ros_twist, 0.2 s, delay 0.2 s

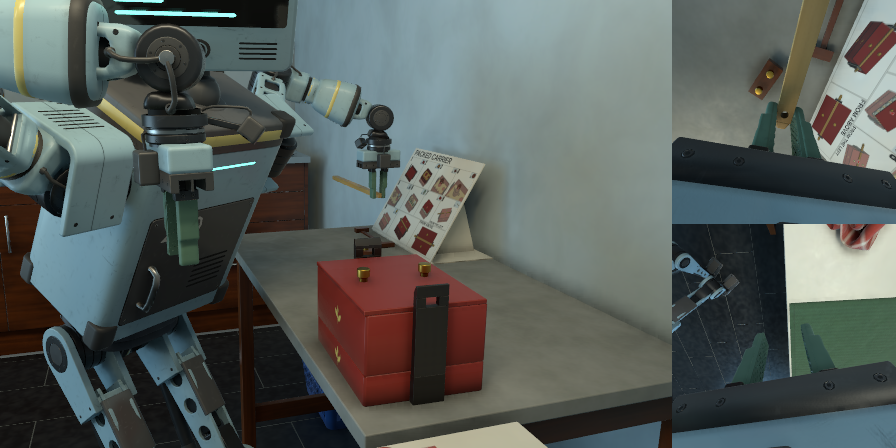R 411 -336 291, 1 0 -100, 88 -48 1, 41. L 94 691 174, 0 0 -100, 59 81 0, 17. Base. Camera 936 -829 479, -53 82 -22, 84 54 1

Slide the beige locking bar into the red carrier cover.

right_twist: {linear: {x: 0.000, y: 0.000, z: 0.000}, angular: {x: 0.00, y: 0.00, z: 0.00}}
right_gripper: {position: 0.041}
left_twist: {linear: {x: 0.001, y: -0.002, z: 0.001}, angular: {x: 0.00, y: 0.00, z: 0.00}}
left_gripper: {position: 0.000}
cmd_vel: {linear: {x: -0.005, y: -0.154}, angular: {z: 0.13}}
